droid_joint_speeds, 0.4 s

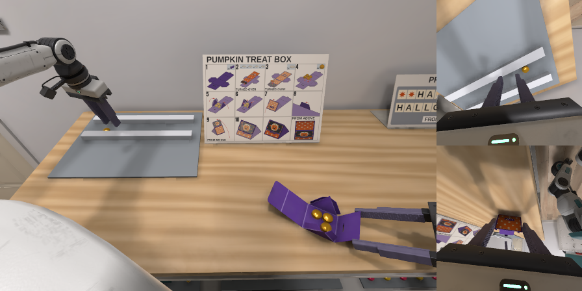R joints 48 48 -54 83 -65 69 105, 491 -129 44, -2 81 -58, -100 -3 0, 75. L joints 96 83 -102 66 95 -73 -7, 441 666 77, 22 3 -97, -19 98 -1, 36. Torso joints 357. Base. Head 31 43. Camera 141 43 501, 63 38 -68, 52 -86 0

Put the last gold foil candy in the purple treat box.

[0.00, 0.00, 0.00, 0.00, 0.00, 0.00, 0.00, 0.45, 0.05, -0.18, -0.22, -0.64, 0.30, 0.08, -0.48, 0.72, 0.000, 0.000, 0.000, 0.000, 0.00, 0.00]
